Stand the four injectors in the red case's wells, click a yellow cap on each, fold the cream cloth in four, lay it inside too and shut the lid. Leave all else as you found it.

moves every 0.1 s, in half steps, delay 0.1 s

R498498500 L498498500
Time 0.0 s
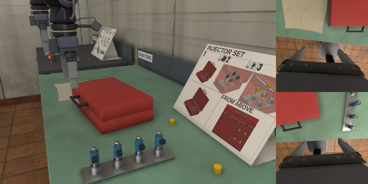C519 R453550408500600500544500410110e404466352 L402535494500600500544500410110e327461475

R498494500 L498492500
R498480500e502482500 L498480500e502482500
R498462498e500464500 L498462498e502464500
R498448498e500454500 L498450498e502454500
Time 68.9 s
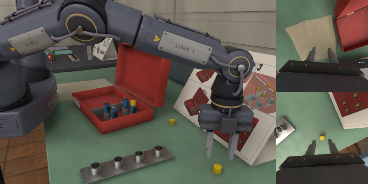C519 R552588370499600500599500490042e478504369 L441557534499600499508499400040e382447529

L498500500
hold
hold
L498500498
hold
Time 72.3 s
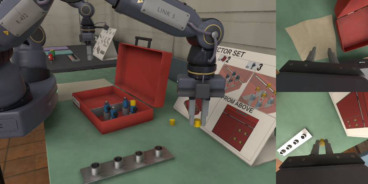C519 R536573393500600500599500490019e468480373 L441557534499600500508500400040e382447530

R429494595
R429494595
R432492591
R432492591
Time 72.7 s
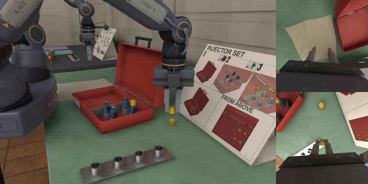C519 R522572412500600500599500490019e464472378 L441557534499600500508500400040e382447529

R432494591
R430494593
R429494595
R432492593
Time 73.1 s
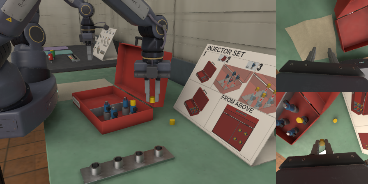C519 R508571431500600500599500490019e462467387 L441557534499600500508500400040e382447529

R432492593
R432494593
R432500589
R437510582
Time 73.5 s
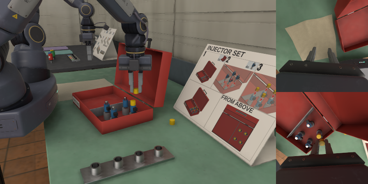C519 R496570448500600500599500490019e460465398 L441557534499600500508500400040e382447529

R458528554
R478542527
R493532505
hold
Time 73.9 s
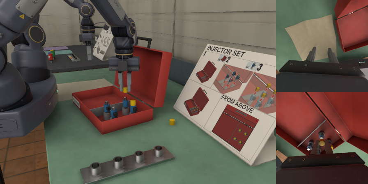C519 R489577458500600500599500490019e462467405 L441557534499600500508500400040e382447529

hold
hold
hold
R498500500
R498504500
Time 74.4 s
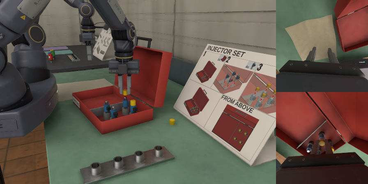C519 R489577458500600500599500490019e462467405 L441557534499600500508500400040e382447529

R498512498
R499518496
R499522496
R498518498
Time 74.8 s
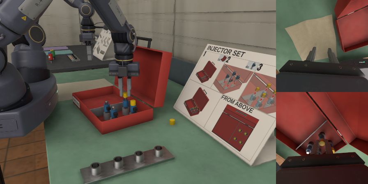C519 R489580458500600500599500490019e463469406 L441557534499600500508500400040e382447529

R498518500
R498518500
R498518500
R498522498
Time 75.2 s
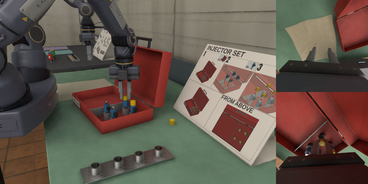C519 R489583458500600500599500490019e464470407 L440557534499600500508500400040e382447530

hold
hold
hold
R498508498
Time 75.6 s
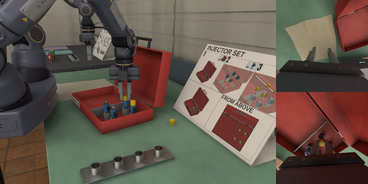C519 R489583458500600500599500490019e464470407 L441557534499600500508500400040e382448530

R498500498500500500518
R498498500
hold
hold
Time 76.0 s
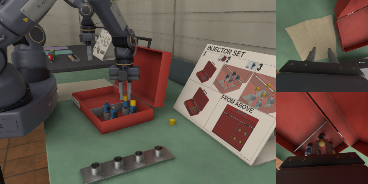C519 R489583459500600500599500490034e464470407 L441557534499600500508500400040e382448529

hold
R498498498
R498494498
R501470492
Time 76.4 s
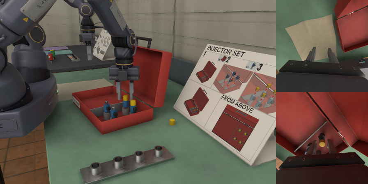C519 R489583458500600500599500490037e464470407 L441557534499600500508500400040e382447529

R509444483500500500504
R525438455504500501500
R541452427508500499500
R553470405508500499500
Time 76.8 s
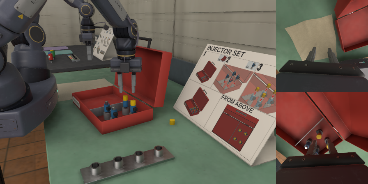C519 R494572450500600503599500490041e460465397 L441557534499600500508500400040e382447529

R557484401508500499500
R566496409510500499500
R578504421510500499500
R590516455510500499500
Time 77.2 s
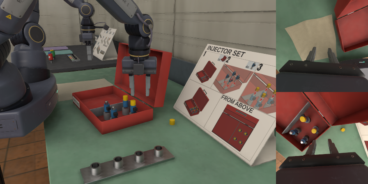C519 R507571432501600510599500490041e460467383 L441557534499600500508500400040e382447529

R601528485510500498500
R603542511510500498500
R590552523508500499500
R563564525e553580522
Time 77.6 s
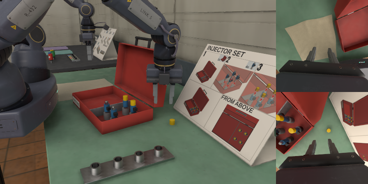C519 R529580433501599517600501490041e472481383 L441557534499600500508500400040e382447529

R533564521502500498500
R510544512
hold
R498500502
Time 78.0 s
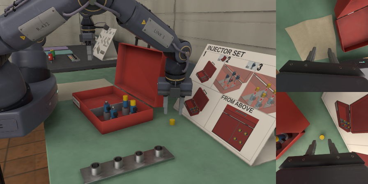C519 R532588435501598517600501490041e477489385 L441557534499600500508500400040e382447529

hold
R498504502
R499520506
R501538510
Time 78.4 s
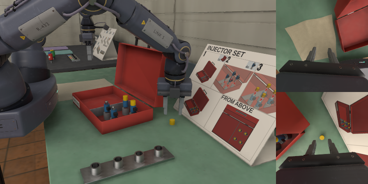C519 R532591436501598517600500490041e477490386 L441557534499600500508500400040e382447529

R500548512
R499548510500502498500
R499530506
hold
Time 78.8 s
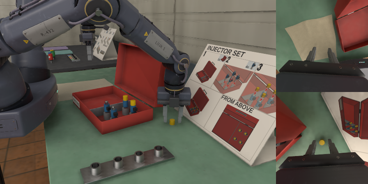C519 R532599437502598517599500489041e480496388 L441557534499600500508500400040e382447529

hold
R498498500500500500469
hold
hold
hold
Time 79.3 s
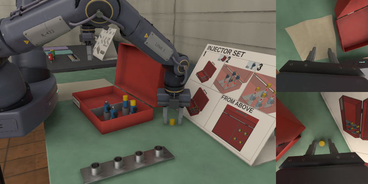C519 R533598438502598517599500489020e480496389 L441557534499600500508500400040e382447529

hold
hold
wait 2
R497466495
R495432493
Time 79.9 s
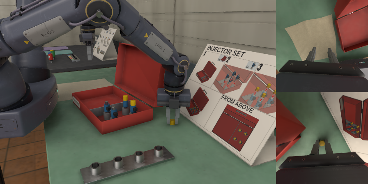C519 R532597437502598517599500489018e479495388 L441557534499600500508500400040e382447529

R487404494
R470400496
R443412504
R413436511
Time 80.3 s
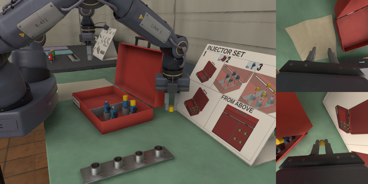C519 R527578437503598517599499489018e471480385 L441557534499600500508500400040e382447529

R394462519
R386478521
R386488521
R381490523
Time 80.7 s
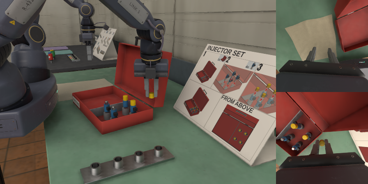C519 R508572440503598517599499489018e461467384 L441557534499600500508500400040e382447529

R381490523
R386490521
R390494522
R398504519
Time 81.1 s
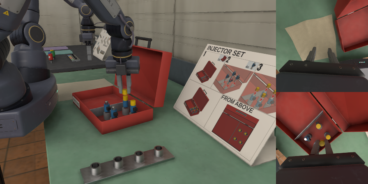C519 R484570445503598517599499489018e452458387 L441557534499600500508500400040e382447530

R429526514500498502500
R463542507
R488532500
R496512499
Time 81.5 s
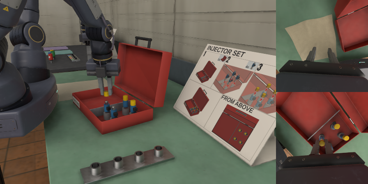C519 R472577448501599517599500490018e452458392 L441557534499600500508500400040e382447530

hold
hold
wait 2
R500500498
hold
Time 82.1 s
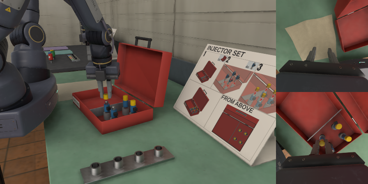C519 R472577448502599517599500490018e452458392 L441557534499600500508500400040e382447530

R500500498
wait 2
R498508500
R496516499
R496520499
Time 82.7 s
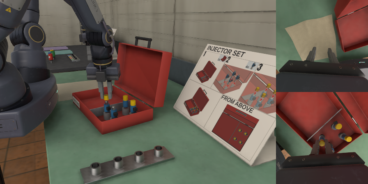C519 R472579448502599517600500490018e454459393 L441557534499600500508500400040e382447530

R498518498
R498518500
R498518500
R498518500
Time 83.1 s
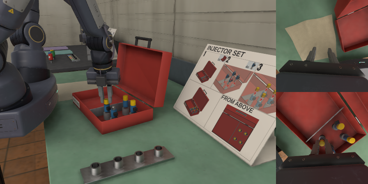C519 R472582448502598517599500490018e456461395 L441557534499600500508500400040e382447530

R498520498
R498520498
hold
hold
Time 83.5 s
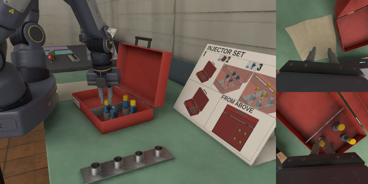C519 R472583449502598518599500490018e456461396 L441557534499600500508500400040e382447530

R498508498 L523512507494522497500
R498502498498500502518 L546526515491544493500e529530561
R498500500e502502498 L564536520488558488500e537544580
R498494498e501500494 L566534518488560486500
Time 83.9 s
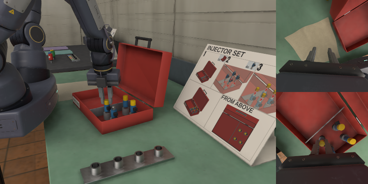C519 R472583449501599517599500490018e456461395 L450563537504600492477493403040e387453540

R497470492e485488476 L569534512486564486500
R497440481500500500522e464474454 L569530510488564486500
R495426453498500500500e445464433 L570528504488564486500
R493428424494500499500e433464423 L573526501488564484500
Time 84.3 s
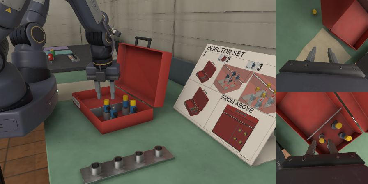C519 R471573444502599517599500490040e449457387 L463569539506598482441489420040e395466555

R491450400492500501500 L573524497486562486500
R490468387492500503500 L576522493486564486500
R491478383492500503500 L574518489488564486500
R491478383490500501500 L575516487488562484500
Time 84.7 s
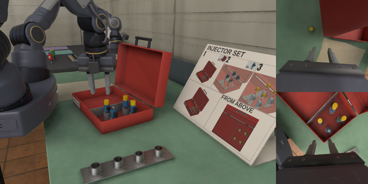C519 R470565420501599510599500490040e435451373 L481574537504595468409491460040e406482566

R490478379490500501500 L575518487488564486500
R491478381490500501500 L571520486488562486500
R491478383490500502500 L559528482490556486500
R491478381490500501500 L548538479490548488500
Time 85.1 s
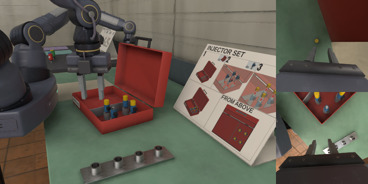C519 R468560396500600503600500490040e419448368 L494579534497591460400498502040e420499568

R492478392492502501500 L532552476493530493500
R493482410492500501500 L517556478e529550496
R494488445494500501500 L506540485
R497496479
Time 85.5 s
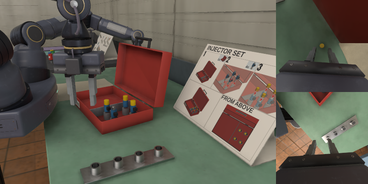C519 R467557381500600499599500490040e410447368 L498588531495591458401500510040e427509567

hold
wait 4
L498498498
hold
hold
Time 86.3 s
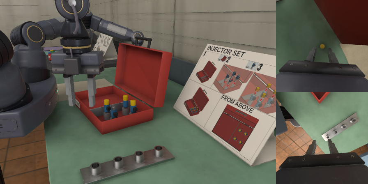C519 R467557381500600499599500490040e410446368 L498588531496591458401500510040e427509567

hold
L497518492
L494536485
L493548481
L495542481
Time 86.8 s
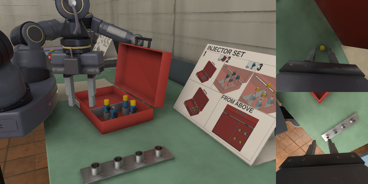C519 R467557381500600499599500490040e410447368 L497594528496591458400500510040e428512567

L498526488
L499508494
hold
L498498500500502500470
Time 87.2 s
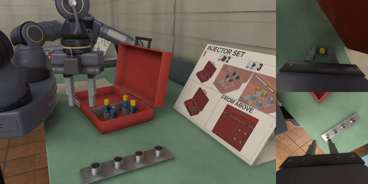C519 R467557381500600499599500490040e410446368 L497598527496591458401500510040e429513566

L498498500
hold
hold
hold
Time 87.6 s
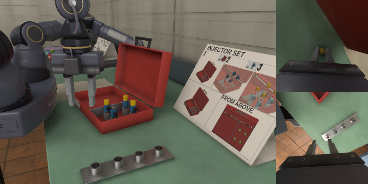C519 R467557381500600499599500490040e410447368 L497598527495591458401500511019e429514566

hold
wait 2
L499468506
L500436514
L496408524
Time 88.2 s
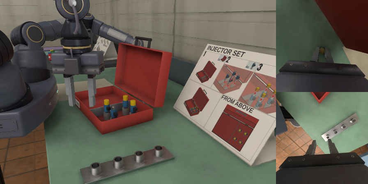C519 R467557381500600499599500490040e410446368 L497592528495591458401500511019e428510566

L489400531e471448504
L470408542e454452511
L446422553e437454519
L421448557
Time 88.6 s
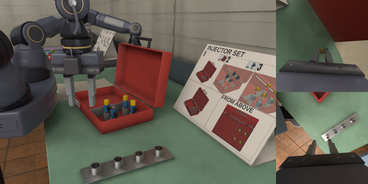C519 R467557381499600499599500490040e410446367 L492574536496591458401500511019e419500569

L408466551500500500500
L397482523
L392488492
L394494464
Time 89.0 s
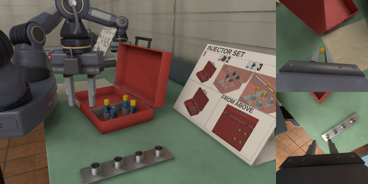C519 R467557381500600499599500489040e411446367 L472569542496591458401500511019e401490571

L398496449e425456489
L402498437e432458484
L405500431
L418498423
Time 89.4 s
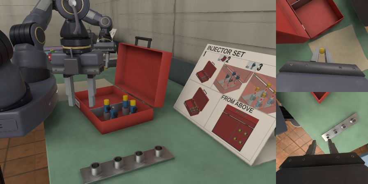C519 R467557381500600499599500490040e411446367 L450569529496591459401500511019e386480568

L435498409
L463498397
L488498389
L516498391
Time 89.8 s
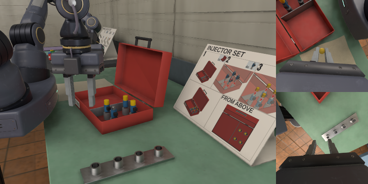C519 R467557381500600499599500490040e411446367 L444569508495591459401500511019e387473563

L536498392
L546498396
L550498396e608518482
L549498398e607518473
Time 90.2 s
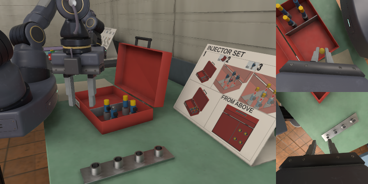C519 R467557381500600499599500490040e411446367 L453569486495591458401500511019e407475560

L549500398e607516461
L549498400e600512450
L550498396e600514440
L550498396e593514435
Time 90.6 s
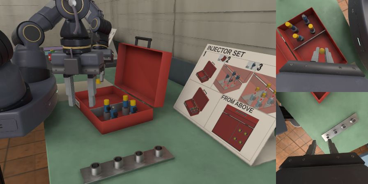C519 R467557381500600499599500490040e410446367 L462569469495591458401500511019e428478551

L550498396e587516428
L549498400e578518427
L547498400e572520422
L547506404
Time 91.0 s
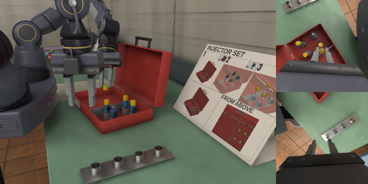C519 R467557381500600499599500490040e410446367 L474569445495591459401500511019e445482535

L541514413
L527530443
L512540473
L503532494
